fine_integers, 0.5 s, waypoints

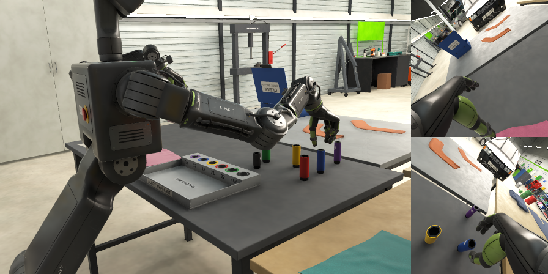R 692 -122 117, 0 0 -100, 100 1 0, 48, tips 15 15 124, 24 78 125, 6 78 125, -10 40 66, -21 39 60. L 413 474 247, 1 0 -100, -97 -24 -1, 96, tips 15 12 123, 21 -106 124, 4 -106 125, -13 -107 122, -28 -104 102. Base. Camera -224 -995 439, 45 86 -23, 88 -48 -5
69153,-12171,11692,22093,22325,27,4797,1515,1545,12438,2354,7840,12549,629,7845,12523,-974,4028,6627,-2149,3895,5978,41288,47384,24675,-24678,19330,-117,9600,1510,1198,12309,2108,-10567,12423,399,-10621,12529,-1252,-10688,12155,-2814,-10439,10221,0,0,0

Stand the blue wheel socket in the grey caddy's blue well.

68849,-12151,7008,22097,22328,13,2346,1524,2887,12374,2358,6566,12542,628,6548,12531,-1074,4029,6615,-2121,3924,6011,41278,47330,24630,-24677,19329,-117,9600,1510,1198,12309,2108,-10568,12423,399,-10622,12529,-1252,-10688,12155,-2814,-10439,10221,-1,2,0
